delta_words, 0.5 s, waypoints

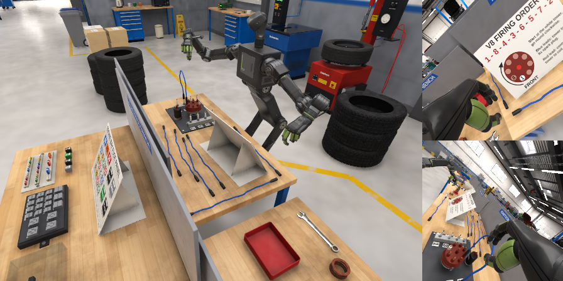R -158 495 1687, -2 89 -45, 2 -45 -89, 26, tips 15 26 124, 24 67 125, 6 67 125, -10 41 66, -21 39 59. L 386 669 907, -3 100 -2, 91 4 42, 26, tips 15 -26 124, 23 -68 125, 6 -68 125, -10 -40 66, -21 -39 60. Base. Camera 1708, 0 59 81, 100 0 0

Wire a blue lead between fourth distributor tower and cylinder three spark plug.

R left 14 down 6 away 7 tipright 1 close 1t501500500i500500500m500500500l500500499 L left 11 up 5 away 6 tipright 1 close 1t500500500m500500500r500500500l500500500 B501499499
